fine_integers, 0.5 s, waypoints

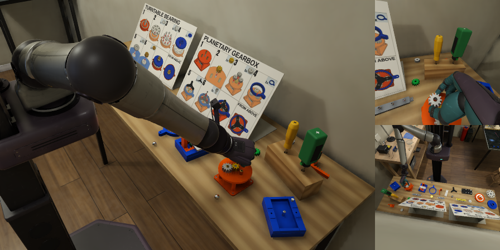R 491 -285 100, 29 36 -88, 77 -64 -1, 15, tips 16 26 124, 15 68 125, 7 45 62, -10 43 56, -22 42 51. Base. Camera -17 -722 762, 44 62 -64, 82 -58 0
49074,-28521,10019,-25923,-12069,-6374,1542,1553,2576,12414,1469,6771,12477,667,4466,6245,-1005,4257,5583,-2177,4178,5060,0,0,0

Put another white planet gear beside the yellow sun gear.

49093,-28934,9553,-25990,-12012,-6473,35,1573,3292,12279,1613,6139,12392,665,4468,6236,-1018,4279,5561,-2117,4136,5099,2,18,0
